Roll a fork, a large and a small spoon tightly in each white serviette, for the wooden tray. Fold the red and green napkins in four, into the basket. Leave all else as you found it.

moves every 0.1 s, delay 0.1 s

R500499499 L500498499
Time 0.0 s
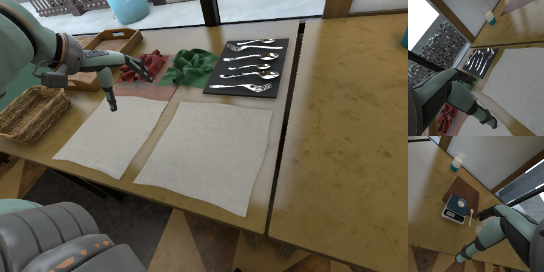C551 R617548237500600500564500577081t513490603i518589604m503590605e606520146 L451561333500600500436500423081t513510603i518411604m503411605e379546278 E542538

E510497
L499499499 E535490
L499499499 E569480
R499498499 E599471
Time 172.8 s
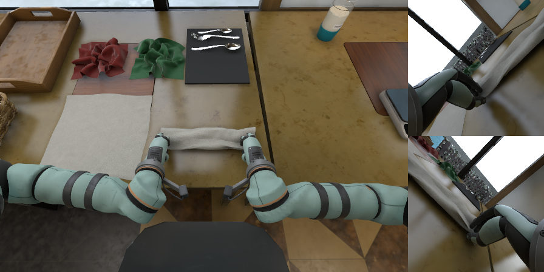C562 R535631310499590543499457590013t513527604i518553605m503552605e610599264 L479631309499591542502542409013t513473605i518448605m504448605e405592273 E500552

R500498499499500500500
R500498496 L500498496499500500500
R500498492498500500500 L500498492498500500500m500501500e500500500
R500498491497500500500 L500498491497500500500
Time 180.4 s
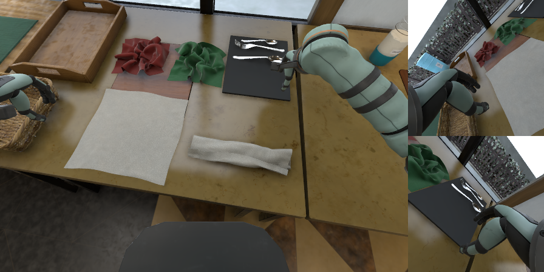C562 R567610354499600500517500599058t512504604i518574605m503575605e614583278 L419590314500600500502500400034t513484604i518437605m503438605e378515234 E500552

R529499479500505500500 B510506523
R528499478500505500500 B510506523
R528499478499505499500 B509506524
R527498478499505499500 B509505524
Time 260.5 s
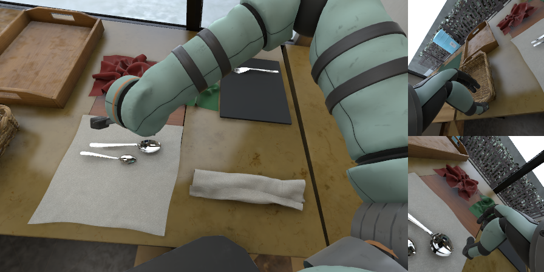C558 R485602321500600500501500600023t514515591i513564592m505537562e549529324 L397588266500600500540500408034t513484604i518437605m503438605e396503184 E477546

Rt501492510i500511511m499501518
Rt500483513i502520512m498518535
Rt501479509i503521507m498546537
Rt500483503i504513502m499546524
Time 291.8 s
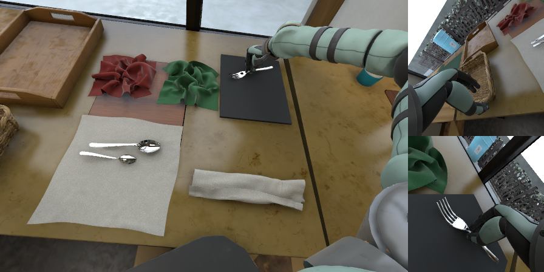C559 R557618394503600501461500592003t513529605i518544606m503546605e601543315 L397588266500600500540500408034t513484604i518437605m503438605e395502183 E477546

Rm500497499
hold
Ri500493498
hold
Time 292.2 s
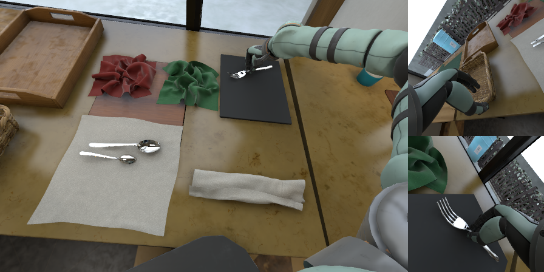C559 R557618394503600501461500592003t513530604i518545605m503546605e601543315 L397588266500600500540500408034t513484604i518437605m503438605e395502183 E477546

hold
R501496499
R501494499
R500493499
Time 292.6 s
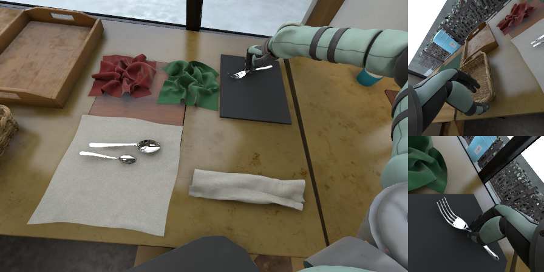C559 R557617394503600501461500592003t513530604i519544606m503546606e601543315 L397588266500600500540500408034t513484604i518437605m503438605e395502183 E477546

R500492498
R500491498
R500491499m501496498
R500491499
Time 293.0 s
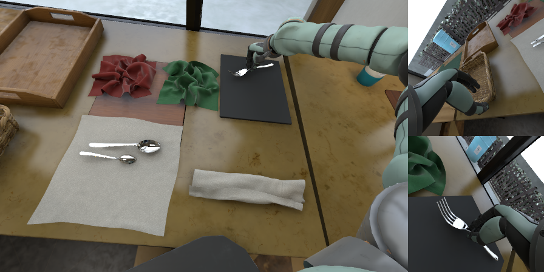C559 R557614394503600501461500592003t513530604i519544606m503546606e602542315 L397588266500600500540500408034t513484604i518437605m503438605e395502183 E477546

R500492499
R500494499
hold
hold
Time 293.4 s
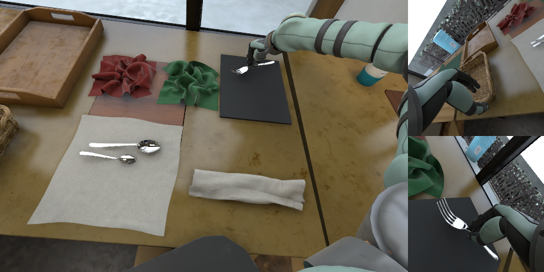C559 R557612394503600501461500592002t513530604i519544606m504546605e602541314 L397588266500600500540500408034t513484604i518437605m503438605e395502183 E477546

hold
R501498492500502500500
R502498485500504500500
R502498478500504500500
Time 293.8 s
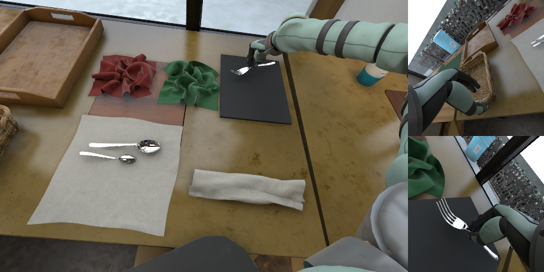C559 R558612391503600501464500593002t513530604i519544606m504546605e604540313 L397588266500600500540500408034t513484604i518437605m503438605e395502183 E477546

R501498472500504500500
R500499470500505500500
R499499470500505500500t502509498i498492497
R499499469499504500500
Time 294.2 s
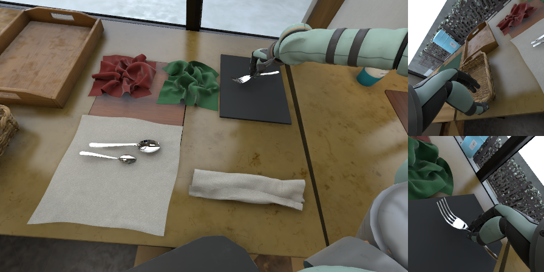C558 R558612379503600502470499596003t513530604i518544606m504546605e610536308 L397588266500600500540500408034t513484604i518437605m503438605e395502184 E477546

R500499469499504500500
R500499470500505500500
R499499470500505500500
R499499470499504500500
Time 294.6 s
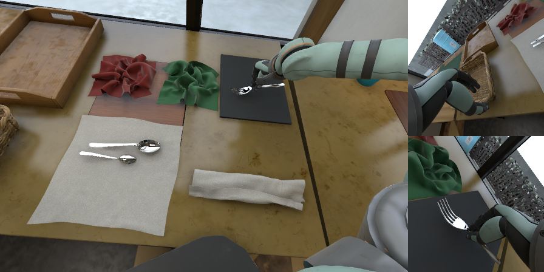C558 R558612366503600502477499597002t514530605i517544606m504545605e615534303 L397588266500600500540500408034t513484604i518437605m503438605e395502184 E477546

R500499470499504500500
R500499470499505500500
R499499471500505500500
R494499473500504500500
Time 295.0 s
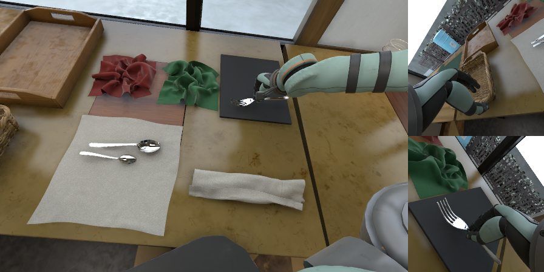C558 R558613354503600501484499599002t514530605i517544606m504545605e618533299 L397588266500600500540500408034t513484604i518437605m503438605e395503184 E477546

R488500475499503500500e496500504
R485500475499504500500
R485499476500504500500
R485499476500504500500t501510496i500493497
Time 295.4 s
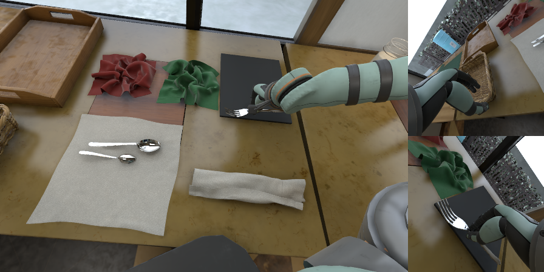C559 R552612342503600501490500599002t514530605i517544606m504545605e617533301 L397588266500600500540500408034t513484604i518437605m503438605e396502183 E477546

R484500476500503500500
R477500480499503500500
R469500484499503500500
R465500486500503500500
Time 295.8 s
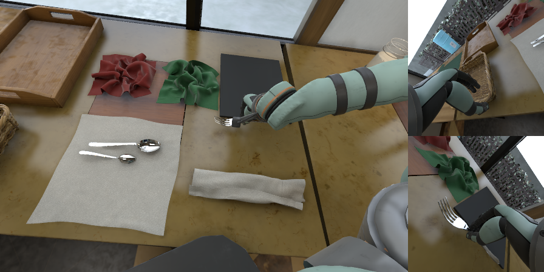C559 R542613334503600500495500600002t514530604i518544606m504545605e610538309 L397588266500600500540500408034t513484604i518437605m503438605e396502184 E477546

R465499486500502500500
R465499486500502500500e463510525
R468499487500502500500e463509521
R481499492
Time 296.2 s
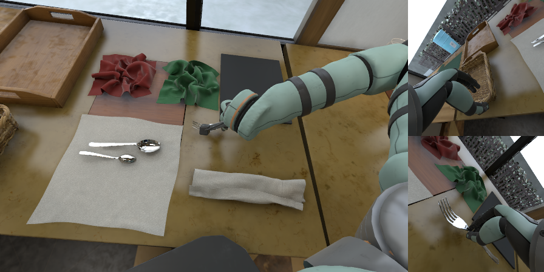C559 R527614328504600500498500600002t514530604i518544606m504545605e595544319 L397588266500600500540500408034t513484604i518437605m503438605e396502184 E477546

R494499497
hold
hold
R501498499
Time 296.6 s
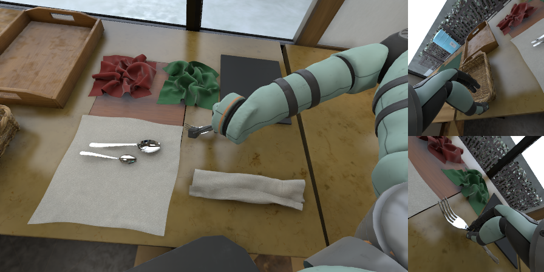C558 R525614328504600500498500600002t514530604i518544606m504545605e593545320 L397588266500600500540500408034t513484604i518437605m503438605e395503184 E477546

hold
R493498498
R479499497
R469499496
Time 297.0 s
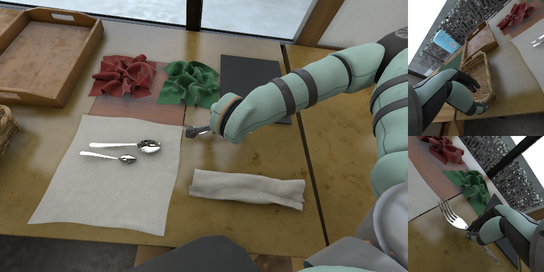C558 R521614327504600500498500600002t514530604i518544606m504545605e588546322 L397588266500600500540500408034t513484604i518437605m503438605e395503184 E477546

R466499496t500510497
R466498495
R466498495
R466498495
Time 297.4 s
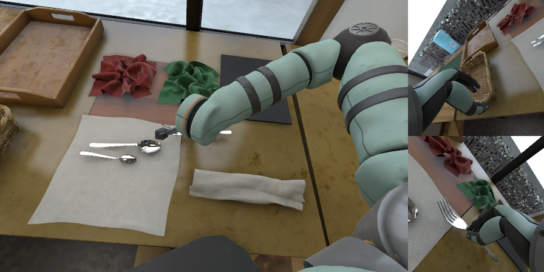C558 R506614325504600500499500600002t513530604i518544606m504545605e572548326 L397588266500600500540500408034t513484604i518437605m503438605e396503184 E477546

R467498495
R467499495
R467499496
R467498496
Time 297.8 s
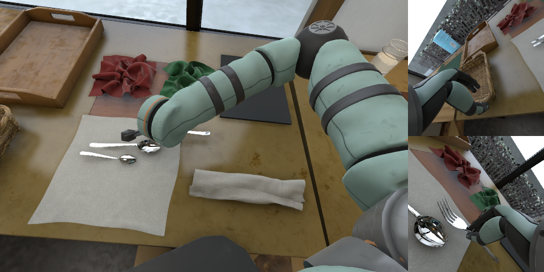C558 R491614324504600500499500600002t513530604i518544606m504545605e556550326 L397588266500600500540500408034t513484604i518437605m503438605e396503184 E477546

R467498495
R467498495
R467498495
R470499496
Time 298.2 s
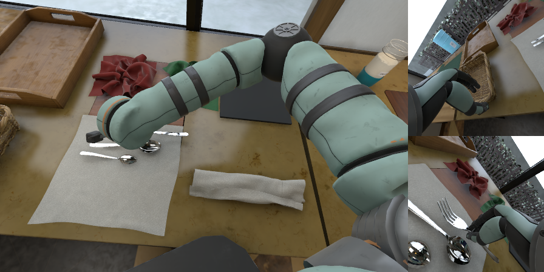C558 R476614322504600500499500600002t513530604i518544606m504545605e542551324 L397588266500600500540500408034t513484604i518437605m503438605e396502184 E477546

R475501497
R479502497
R480501497
R484502497
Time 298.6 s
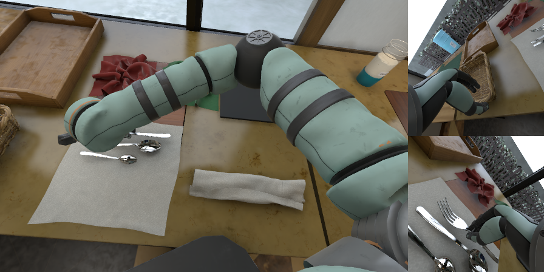C558 R465616320504600500499500600002t513530604i518544606m504545605e532553320 L397588266500600500540500408034t513484604i518437605m503438605e396502184 E477546

R491503498
R497504498
R500504499
R501503499
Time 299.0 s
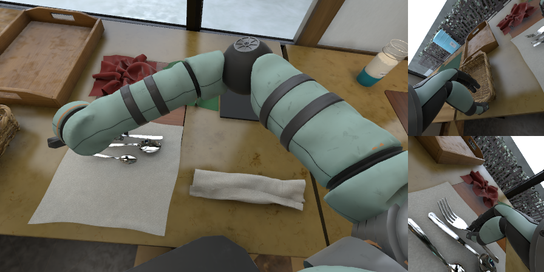C558 R462618320504600500499500600002t513530604i518544606m504545605e530555319 L397588266500600500540500408034t513484604i518437605m503438605e396502184 E477546

R501502499
R500501499
R501501499
hold
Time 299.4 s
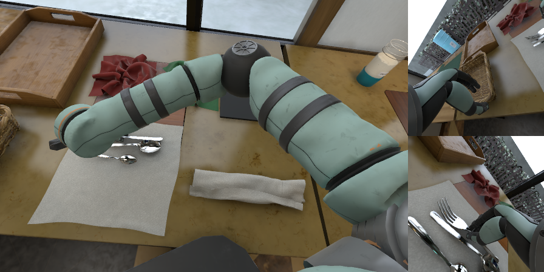C558 R462619320504600500498500600002t513530604i518544606m504545605e530556318 L397588266500600500540500408034t513484604i518437605m503438605e396502184 E477546

R501499500
hold
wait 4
R502498500
hold
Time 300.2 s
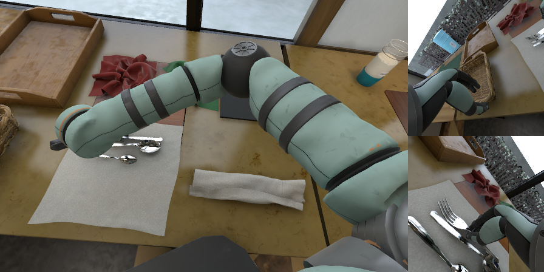C558 R462620320504600500498500600002t513530604i518544606m504545605e530556318 L397588266500600500540500408034t513484604i518437605m503438605e396502184 E477546

hold
hold
Rt500505499i500497499m500499500
Rt499500500i500499500m500499500
Rt500499500i500501500m500501500
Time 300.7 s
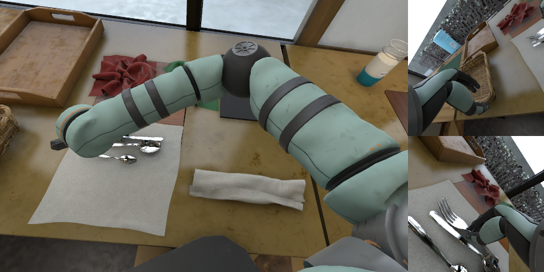C558 R462620320504600500498500600003t513529605i518544606m504546605e530556318 L397588266500600500540500408034t513484604i518437605m503438605e396502184 E477546

Rt500499500i500502500m500502500
Rt500498500i500502500m500503500
Rt500498500i500503500m500503500
Rt500497500i500505500m500504500
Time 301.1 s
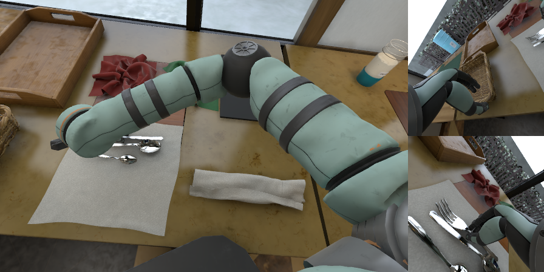C558 R462620320504600500498500600008t513527605i518547606m504548606e530556318 L397588266500600500540500408034t513484604i518437605m503438605e396502184 E477546

Rt500499500i500506500
Ri500504500
Rt500501500
hold
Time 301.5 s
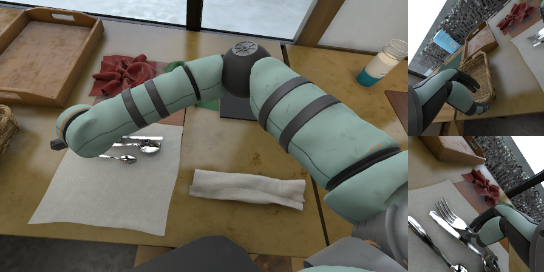C558 R462620320504600500498500600013t513526605i518552606m504552606e530556318 L397588266500600500540500408034t513484604i518437605m503438605e396503184 E477546

hold
R501492499
R501486500
R502484500
R504485500500501500500
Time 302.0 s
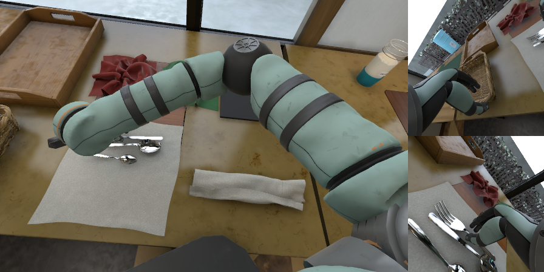C558 R462616320503600500498500600013t513526605i518552606m504552606e530553319 L397588266500600500540500408034t513484604i518437605m503438605e396502184 E477546

R513484501500502501500
R523483501500502501500
R529483501500503501500
R530484501500503501500
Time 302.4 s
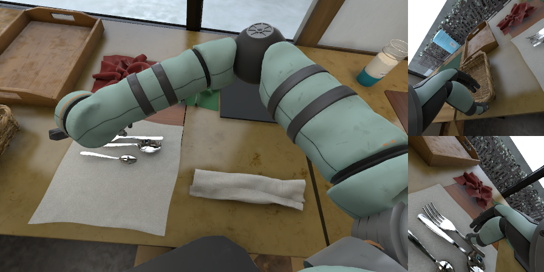C558 R469610321502600500501500600013t513526605i518552606m504552606e537547323 L397588266500600500540500408034t513484604i518437605m503438605e396502184 E477546

R529484501500503501500
R527484501500503501500
R517490500
R507496500
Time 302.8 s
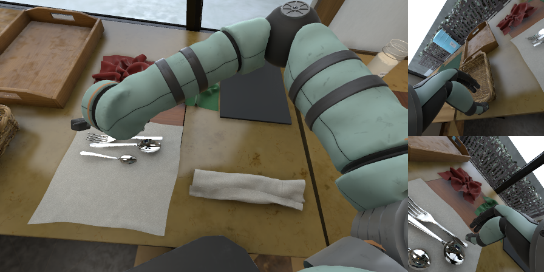C558 R480603321500600500505500600013t513526605i518552606m504552606e546541325 L397588266500600500540500408034t513484604i518437605m503438605e396503184 E477546

hold
hold
R501498499 L501497499
R501491499e497481497 L502491498e498497499
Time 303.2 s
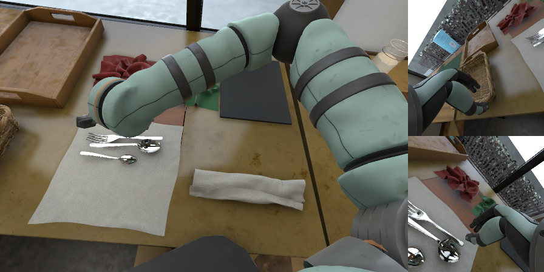C558 R480603322500600500505500600013t513526605i518552606m504552606e546541325 L397588266500600500540500408034t513484604i518437605m503438605e396502184 E477546

R501482499501500501500e495459491 L502482498501500501500e495493495
R501475498e495451487 L501476497e491493493
R502477498e495457487 L501477497500500500500e487499492
R501484500e496468489 L501484499e485507494
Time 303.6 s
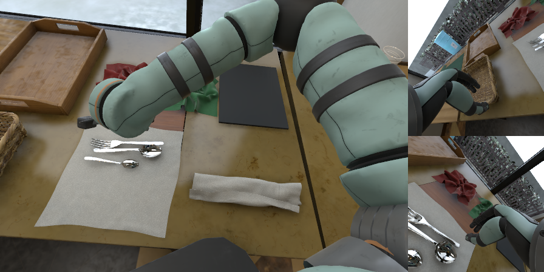C557 R478603325499600501505499600013t513526605i518552606m504552606e542530324 L395589270499600501540501408034t513484604i518437605m503438605e392506184 E477546

R501494501499500500500e495480493 Le488511497
R501500501e497492497
Re497499499 L501500501
R501498500 L501497500500500500500
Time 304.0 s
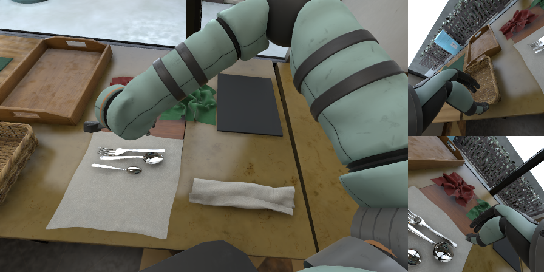C555 R477607328500600500505500600013t513526605i518552606m504552606e540529325 L394592272500600500540500409034t513484604i518437605m503438605e389514186 E477546

R502498499500500500500
L502497498
R501497499 B499504496
B498514485
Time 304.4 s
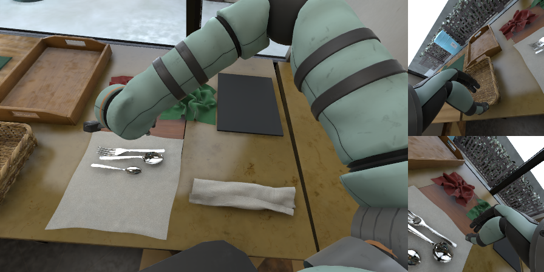C556 R477606328500600500505500600013t513526605i518552606m504552606e539529325 L394591272500600500540500409034t513484604i518437605m503438605e388514186 E477546

B496527472
B495539461
B494549451
B494556443
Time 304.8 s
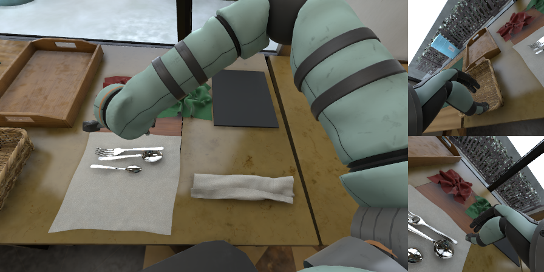C556 R477606328499600500505500600013t513526605i518552606m504552606e538529322 L394591272500600500540500409034t513484604i518437605m503438605e385513186 E477546

B494560438
B494562437
B494561438
R501499500 B494556443
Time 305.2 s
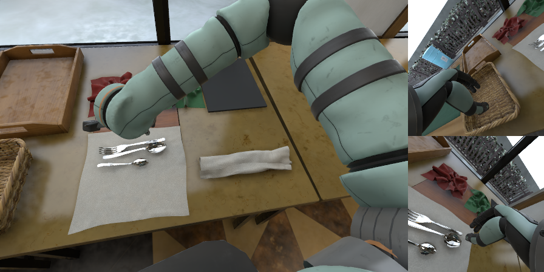C555 R477606328500600500505500600013t513526605i518552606m504552606e539529323 L394591272500600500540500409034t513484604i518437605m503438605e385514187 E477546

B494550449
B495541458
B496529470
B498517483
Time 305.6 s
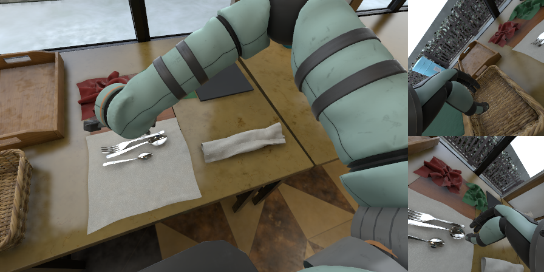C555 R478606329500600500505500600013t513526605i518552606m504552606e541529325 L395592273500600500540500408034t513484604i518437605m503438605e389514187 E477546

hold
hold
hold
hold
